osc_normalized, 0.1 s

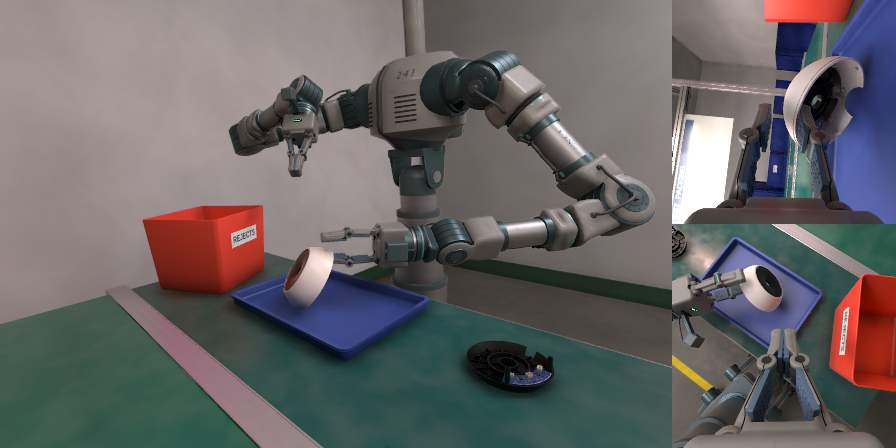R 402 22 239, 45 45 -77, 71 -70 0, 0. L 438 186 104, 87 -49 4, 1 -6 -100, 27. Camera 768 681 264, -56 -80 -19, -81 58 -6

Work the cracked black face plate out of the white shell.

[0.000, 0.000, 0.000, 0.000, 0.000, 0.000, 1.00, 0.001, -0.001, -0.010, -0.010, -0.018, 0.011, 0.70]
